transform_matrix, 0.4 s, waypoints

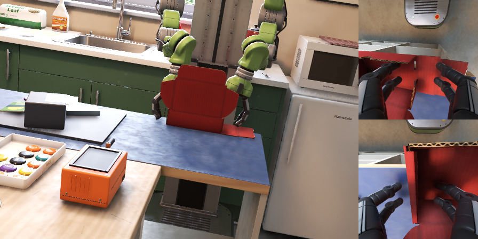R 472 -98 17, 17 0 -99, -3 100 -1, 66, tips 18 -41 142, 18 41 142, -18 41 143, -18 -41 143. L 411 89 37, 6 -22 -97, -2 98 -22, 74, tips 18 44 147, 18 -45 147, -18 -44 146, -18 44 147. Base. Camera 1889 56 452, -95 -8 -29, -13 98 14
right matrix: -0.985 -0.033 0.167 0.472 -0.033 0.999 -0.001 -0.098 -0.167 -0.006 -0.986 0.017; gripper: 0.066; thumb: 0.018 -0.041 0.142; index: 0.018 0.041 0.142; middle: -0.018 0.041 0.143; ring: -0.018 -0.041 0.143
left matrix: -0.998 -0.019 0.056 0.411 -0.031 0.975 -0.218 0.089 -0.050 -0.219 -0.974 0.037; gripper: 0.074; thumb: 0.018 0.044 0.147; index: 0.018 -0.045 0.147; middle: -0.018 -0.044 0.146; ring: -0.018 0.044 0.147
base: 0.000 0.000 0.000

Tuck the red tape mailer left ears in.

right matrix: -0.984 -0.024 0.174 0.470 -0.031 0.999 -0.039 -0.098 -0.173 -0.043 -0.984 0.002; gripper: 0.085; index: 0.018 0.061 0.144
left matrix: -0.999 -0.031 0.010 0.415 -0.033 0.968 -0.247 0.136 -0.002 -0.248 -0.969 0.057; gripper: 0.045; thumb: 0.018 0.028 0.136; index: 0.018 -0.028 0.138; middle: -0.018 -0.028 0.138; ring: -0.018 0.028 0.138
